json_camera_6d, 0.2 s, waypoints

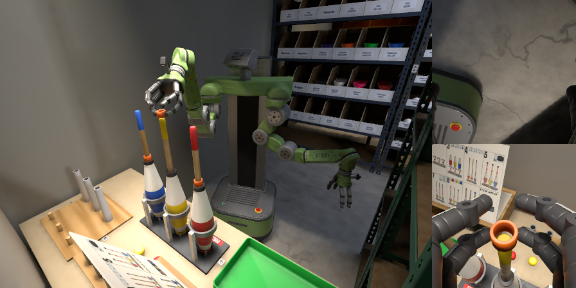R -171 -110 658, -20 80 -57, -97 -7 24, 20, tips 18 -18 146, 18 18 146, -18 19 147, -18 -20 147. L 674 287 1192, 4 89 45, 1 45 -89, 126, tips 18 74 147, 18 -74 147, -18 -74 147, -18 74 147. Base. Camera 1341, -5 -89 -45
{"right": {"position": [-0.171, -0.110, 0.658], "rotation": [-0.147, -0.601, -0.785, -0.969, -0.070, 0.235], "gripper": 0.020, "thumb": [0.018, -0.018, 0.146], "index": [0.018, 0.018, 0.146], "middle": [-0.018, 0.019, 0.147], "ring": [-0.018, -0.020, 0.147]}, "left": {"position": [0.674, 0.287, 1.192], "rotation": [0.999, -0.040, -0.013, 0.006, 0.453, -0.892], "gripper": 0.126, "thumb": [0.018, 0.074, 0.147], "index": [0.018, -0.074, 0.147], "middle": [-0.018, -0.074, 0.147], "ring": [-0.018, 0.074, 0.147]}, "base": [0.000, 0.000, 0.000]}

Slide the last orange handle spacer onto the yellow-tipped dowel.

{"right": {"position": [-0.171, -0.103, 0.661], "rotation": [-0.147, -0.602, -0.784, -0.969, -0.070, 0.236], "gripper": 0.020, "thumb": [0.018, -0.018, 0.147], "index": [0.018, 0.018, 0.147], "middle": [-0.018, 0.005, 0.142], "ring": [-0.018, -0.005, 0.142]}, "left": {"position": [0.674, 0.287, 1.192], "rotation": [0.999, -0.041, -0.014, 0.006, 0.452, -0.892], "gripper": 0.126, "thumb": [0.018, 0.074, 0.147], "index": [0.018, -0.074, 0.147], "middle": [-0.018, -0.074, 0.147], "ring": [-0.018, 0.074, 0.147]}, "base": [0.000, 0.000, 0.000]}
